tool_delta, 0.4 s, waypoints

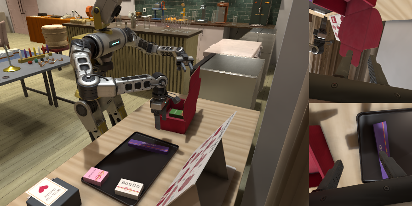R 33 546 893, 5 100 -1, -36 1 -93, 76. L 211 428 1319, 16 28 -95, 99 0 16, 33. Base. Camera 1445, 0 45 89, 100 0 0

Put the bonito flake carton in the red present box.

R491650510500507497500 L500500500500500500500
